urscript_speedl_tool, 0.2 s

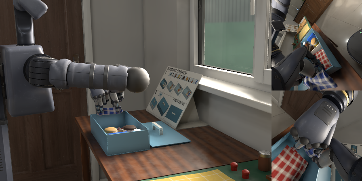R -105 397 1592, 15 99 5, -32 0 95, 0, tips 16 31 123, 22 45 124, 6 42 123, -10 43 56, -22 42 51. L -184 397 1564, 18 98 6, -32 0 95, 0, tips 15 -30 124, 22 -44 123, 6 -44 124, -10 -43 56, -22 -42 51. Base. Camera 508, -1 19 98, 100 3 0

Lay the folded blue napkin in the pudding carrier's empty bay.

speedl(in_tool([0.010, -0.110, 0.058, 0.00, -0.07, 0.00]), a=5) # right
rq_move(255) # right
set_thumb([0.000, 0.000, 0.000]) # right
set_index([0.000, 0.000, 0.000]) # right
set_middle([0.000, 0.000, 0.000]) # right
set_ring([0.000, 0.000, 0.000]) # right
set_little([0.000, 0.000, 0.000]) # right
speedl(in_tool([0.012, -0.109, 0.059, 0.01, -0.07, 0.00]), a=5) # left
rq_move(255) # left
set_thumb([0.000, 0.000, 0.000]) # left
set_index([0.000, 0.000, 0.000]) # left
set_middle([0.000, 0.000, 0.000]) # left
set_ring([0.000, 0.000, 0.000]) # left
set_little([0.000, 0.000, 0.000]) # left
set_base([0.000, 0.000, 0.00])
